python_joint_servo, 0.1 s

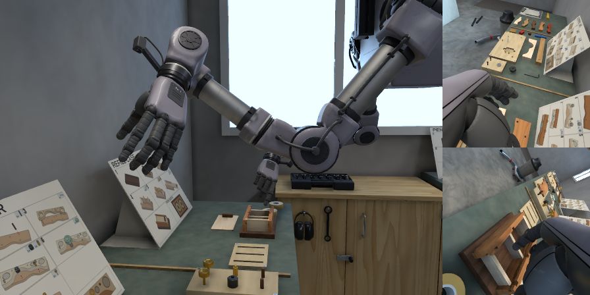R joints -12 33 106 72 -72 -103, 378 -311 83, 40 7 -91, -14 99 1, 57, tips 15 -2 124, 25 97 126, 5 43 74, -11 40 66, -27 38 59. L joints 33 5 94 -35 -108 118, 572 420 366, 63 13 -77, 49 -84 25, 96, tips 15 12 123, 26 -105 124, 5 -106 125, -16 -106 122, -40 -102 103. Torso joints 668. Base. Camera 315 1000 439, 16 -98 -13, -99 -16 -2
right.servo_j([-0.203, 0.572, 1.852, 1.253, -1.262, -1.803])
right.gripper.move(0.057)
right.move_thumb(0.015, -0.002, 0.124)
right.move_index(0.025, 0.097, 0.126)
right.move_middle(0.005, 0.043, 0.074)
right.move_ring(-0.011, 0.040, 0.066)
right.move_little(-0.027, 0.038, 0.059)
left.servo_j([0.574, 0.079, 1.649, -0.612, -1.879, 2.067])
left.gripper.move(0.096)
left.move_thumb(0.015, 0.012, 0.123)
left.move_index(0.026, -0.105, 0.124)
left.move_middle(0.005, -0.106, 0.125)
left.move_ring(-0.016, -0.106, 0.122)
left.move_little(-0.040, -0.102, 0.103)
torso.move(0.668)
base.move(0.000, 0.000, 0.000)

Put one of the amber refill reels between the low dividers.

right.servo_j([-0.192, 0.710, 1.747, 1.451, -1.271, -1.932])
right.gripper.move(0.043)
right.move_thumb(0.015, 0.010, 0.124)
right.move_index(0.024, 0.087, 0.126)
right.move_ring(-0.012, 0.040, 0.066)
